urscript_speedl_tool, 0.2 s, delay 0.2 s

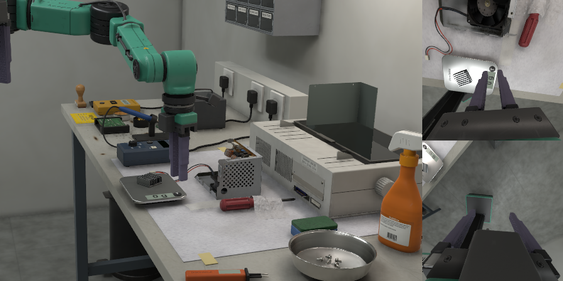R -370 222 1067, 0 100 0, -41 0 -91, 80. L -54 458 1299, 2 100 1, 58 0 -82, 22. Camera 1327, 1 28 96, 100 -3 0

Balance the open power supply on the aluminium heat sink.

speedl(in_tool([0.000, 0.000, 0.000, 0.00, 0.00, 0.00]), a=5) # right
rq_move(0) # right
speedl(in_tool([0.083, 0.014, -0.079, -0.07, 0.58, 0.16]), a=5) # left
rq_move(47) # left
